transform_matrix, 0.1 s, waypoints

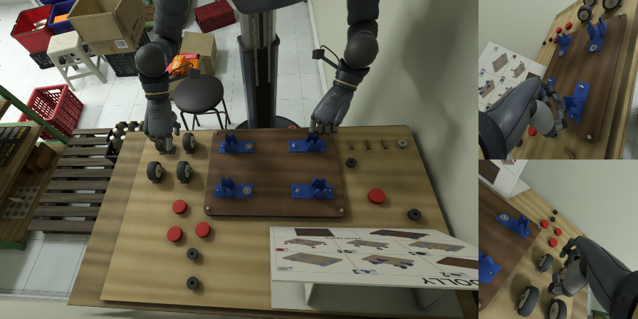R 362 -386 994, 1 0 -100, 95 -30 1, 22, tips 16 21 106, 17 73 108, 6 43 74, -10 40 66, -21 39 60. L 433 26 960, 9 6 -99, -52 85 0, 10, tips 18 -28 107, 18 -63 108, 6 -44 65, -10 -42 58, -22 -41 53. Camera 801 -253 1548, -51 4 -86, 25 96 -11
right matrix: 0.297 0.955 0.006 0.362 0.955 -0.297 0.000 -0.386 0.002 0.005 -1.000 0.994; gripper: 0.022; thumb: 0.016 0.021 0.106; index: 0.017 0.073 0.108; middle: 0.006 0.043 0.074; ring: -0.010 0.040 0.066; little: -0.021 0.039 0.060
left matrix: -0.849 -0.522 0.086 0.433 -0.519 0.853 0.056 0.026 -0.103 0.002 -0.995 0.960; gripper: 0.010; thumb: 0.018 -0.028 0.107; index: 0.018 -0.063 0.108; middle: 0.006 -0.044 0.065; ring: -0.010 -0.042 0.058; little: -0.022 -0.041 0.053

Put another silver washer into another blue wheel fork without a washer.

right matrix: 0.287 0.958 0.006 0.362 0.958 -0.287 -0.003 -0.386 -0.001 0.006 -1.000 0.994; little: -0.021 0.039 0.059
left matrix: -0.829 -0.554 0.082 0.418 -0.551 0.833 0.053 -0.030 -0.098 -0.002 -0.995 0.932; gripper: 0.000; thumb: 0.017 -0.030 0.105; index: 0.019 -0.059 0.106; middle: 0.006 -0.044 0.066; ring: -0.011 -0.042 0.058; little: -0.021 -0.040 0.054
